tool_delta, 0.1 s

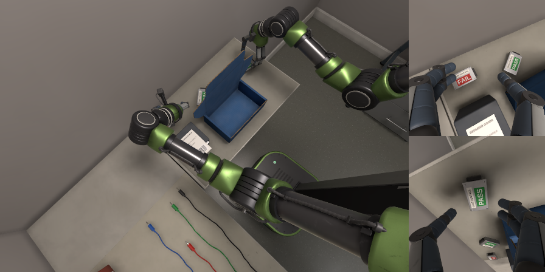R 179 770 600, -17 98 -11, 51 0 -86, 75, tips 0 -47 146, 12 46 147, -12 46 147. L -150 703 323, -15 82 56, 96 -1 27, 76, tips 0 47 146, 12 -46 147, -12 -46 147. Base. Camera 847, -3 96 28, 100 3 0

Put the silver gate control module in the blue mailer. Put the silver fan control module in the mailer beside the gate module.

R499501508499500492501t500500500i500500500m500500499 L521564557494480512499t500499499i500500500m500500500 B500500500
